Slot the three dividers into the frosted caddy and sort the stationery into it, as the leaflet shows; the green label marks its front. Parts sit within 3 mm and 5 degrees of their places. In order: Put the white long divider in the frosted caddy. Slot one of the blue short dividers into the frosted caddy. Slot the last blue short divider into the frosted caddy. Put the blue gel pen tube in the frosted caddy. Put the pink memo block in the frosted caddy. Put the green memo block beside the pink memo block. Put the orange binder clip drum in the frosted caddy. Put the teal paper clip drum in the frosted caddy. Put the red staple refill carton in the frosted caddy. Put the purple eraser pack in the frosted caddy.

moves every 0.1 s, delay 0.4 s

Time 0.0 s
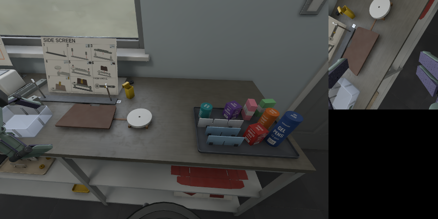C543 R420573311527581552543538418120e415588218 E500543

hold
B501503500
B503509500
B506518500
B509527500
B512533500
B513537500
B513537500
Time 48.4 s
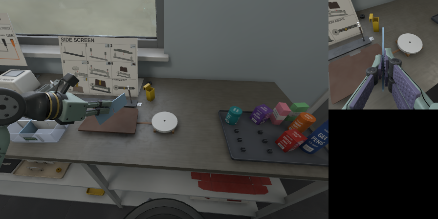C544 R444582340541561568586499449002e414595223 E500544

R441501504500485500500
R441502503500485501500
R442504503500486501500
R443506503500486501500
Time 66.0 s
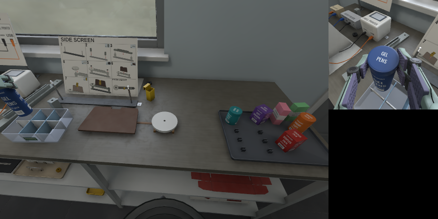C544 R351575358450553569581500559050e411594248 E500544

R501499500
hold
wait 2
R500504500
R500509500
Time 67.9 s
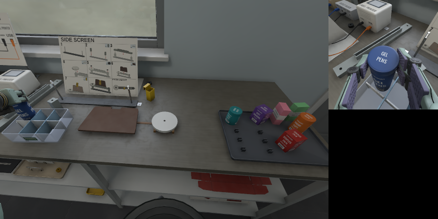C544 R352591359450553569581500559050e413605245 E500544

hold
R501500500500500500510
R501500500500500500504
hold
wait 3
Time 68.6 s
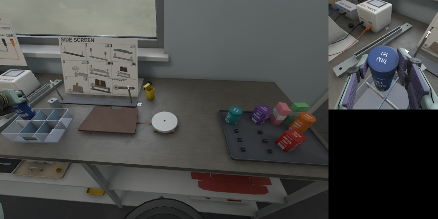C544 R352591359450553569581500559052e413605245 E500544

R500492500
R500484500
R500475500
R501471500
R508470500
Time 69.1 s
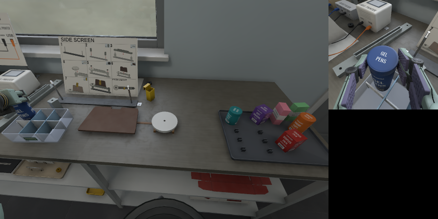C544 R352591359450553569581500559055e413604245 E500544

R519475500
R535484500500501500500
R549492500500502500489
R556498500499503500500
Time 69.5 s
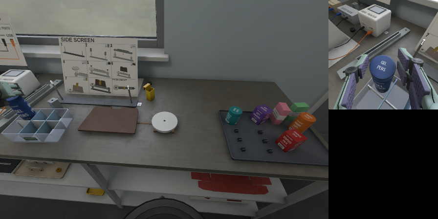C544 R352580359450553569581500559055e411597247 E500544

R559502501499505499500
R558505501499506499500
R557505501498506499500
R559504501498505499500
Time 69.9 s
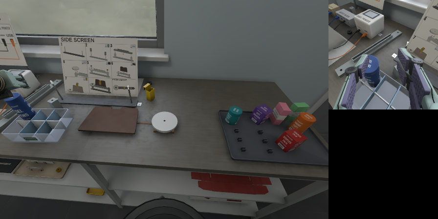C544 R365574359451553569582500558054e411596246 E500544

R559504501499505499500
R558505501499506498500
R559505501498506498500
R559505501498506499500
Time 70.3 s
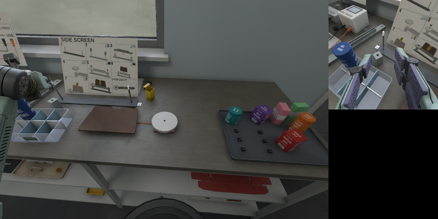C544 R390575359456554572585500552044e412599244 E500544

R559505501498506499500
R558505501499506499500
R558504501499506499500
R558504501498505499500
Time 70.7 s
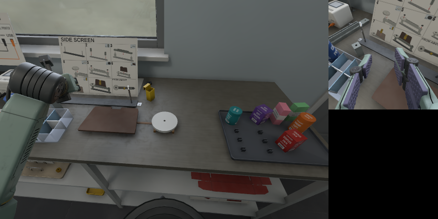C544 R414577359462556574589500546044e412599248 E500544

R558504500498505499500
R557504500499506500500e503480530
R557504501499506500500e502472528
R558504501499506499500e504462528
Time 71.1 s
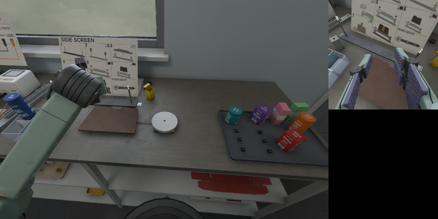C544 R439579359469557576592500538044e412597256 E500544

R559504500498506499500
R557504500498505499500e511456533
R559504501499505499500e516452535
R558503500499506500500e523459539
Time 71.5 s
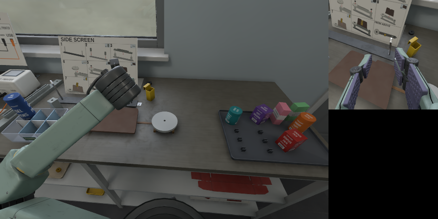C544 R463580360474558577595500531044e413588269 E500544

R558504500498506499500e528461539
R557504501498506499500e532464538
R557504500499506499500
R558504500499506500500
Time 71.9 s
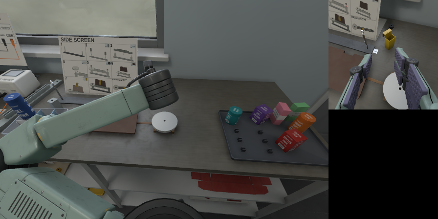C544 R491582360481560578597500523044e420566288 E500544

R559504500499506500500
R557503500499505500500
R558503500499506499500
R558504500499506499500
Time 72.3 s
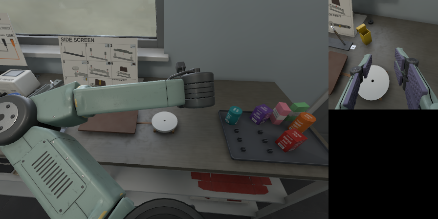C544 R515584360488561578599500515044e436554306 E500544

R557504500499506499500
R558504500499506500500
R557504500499505500500
R557503500499505500500
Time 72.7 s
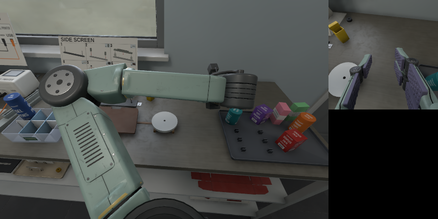C544 R537585360493563578600500509044e451550318 E500544

R558503500499506499500
R558504500499506499500
R557505500499506500500
R557504501499506500500e548512507
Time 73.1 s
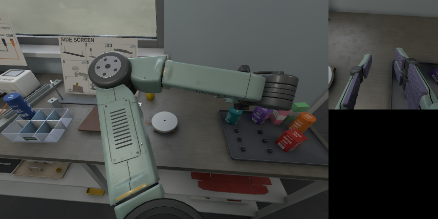C544 R564587360499564577600501501044e478547329 E500544

R557503501499506499500e547515505
R557505501499506500500e547512501
R557504500499506500500
R556504500
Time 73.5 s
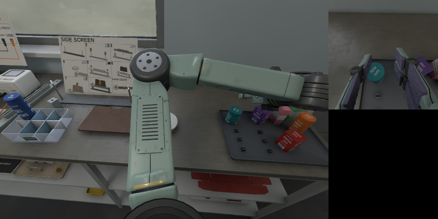C544 R586589360504565576600501494044e495548332 E500544

R550503501500503499500
R539503501
R526502501
R511501501
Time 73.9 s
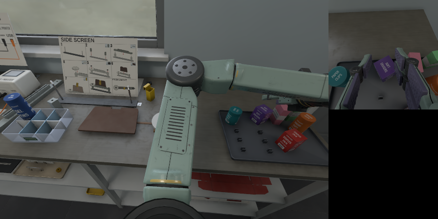C544 R613591360510567574599501486044e521553332 E500544

hold
R500500501
R500500501500501500500
hold
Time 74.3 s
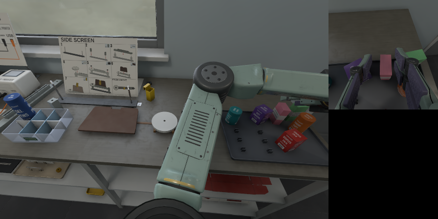C544 R627592360511567573599500484044e531555329 E500544

hold
R500506505
R501513508
R501521508
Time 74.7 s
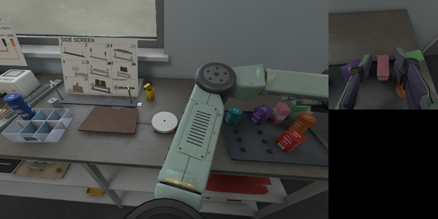C544 R628592361512567573599500483044e531555329 E500544

R501525505
R500523502
R500515501
R500508500
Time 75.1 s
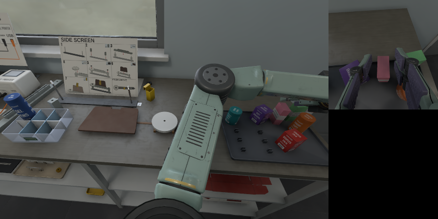C544 R628595363512567573599500483044e531557330 E500544

hold
hold
R500499499500500500471
hold
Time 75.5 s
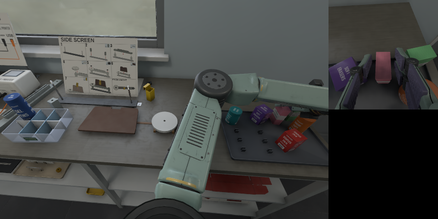C544 R628603364512567573599500483044e531561330 E500544

R500500500
hold
hold
hold
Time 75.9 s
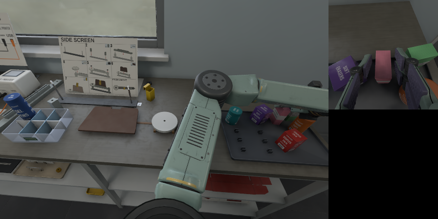C544 R629603363512567573599500483038e531561330 E500544

hold
hold
hold
hold
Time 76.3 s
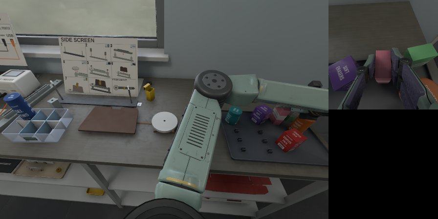C544 R629603364512567573599500483028e531561330 E500544

R499501500
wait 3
R500494500
R500486500
R498471496
R495461491
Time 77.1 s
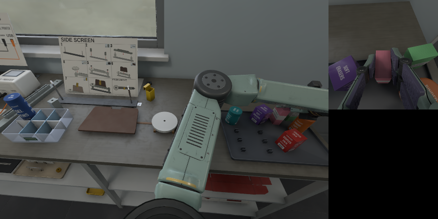C544 R628604363513567573599500483027e531561331 E500544

R492455484500499500500
R487455480500498500500
R475463482500496500500
R462471487500493500500
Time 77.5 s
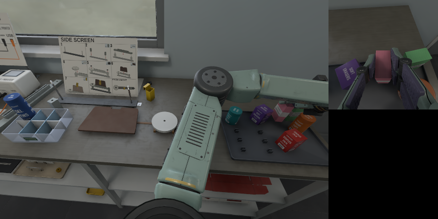C544 R627593362513567573599500483027e530556329 E500544

R451479492500491500500
R446486495500489500500
R443491498500488501500
R442494500499488501500
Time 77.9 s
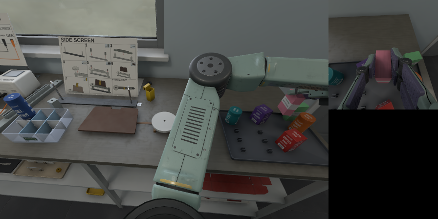C544 R620579355510567574599500487027e527549328 E500544

R442496502499488501500
R442497502500487500500
R442499502500487500500e459492496
R441500503500488501500e457487491
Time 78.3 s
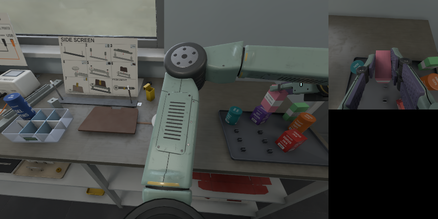C544 R594573353498567575600500503027e509543330 E500544

R442500504499488501500e457490490
R442501504499487500500e458498492
R442501503500487500500e458500490
R442501503500488501500e457498486
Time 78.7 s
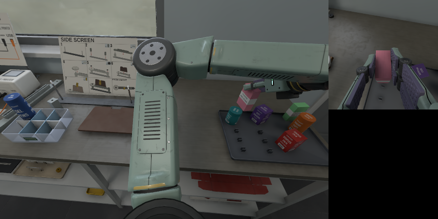C544 R570572354486566573598500519027e491539328 E500544

R443501503500488501500e457495482
R443501503500488500500e457497480
R442501503500488500500e458499478
R443501503499488500500e459501477
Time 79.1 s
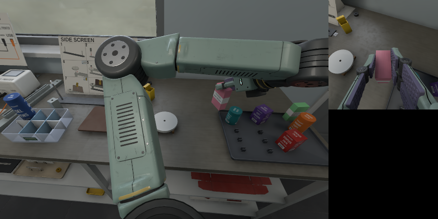C544 R546572355474567570593500536027e473538323 E500544

R444501503499488500500e462503476
R442501503500488500500e462496467
R444500503500489501500e466490462
R443499503500489501500e468495464
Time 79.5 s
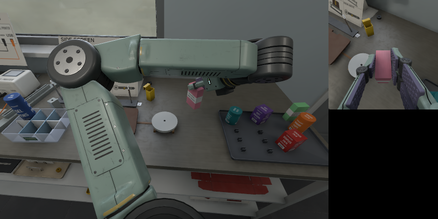C544 R525572356464567565587499549027e459538317 E500544

R444500503500488500500
R445501503500488500500
R443501502500488501500
R442500502500489500500
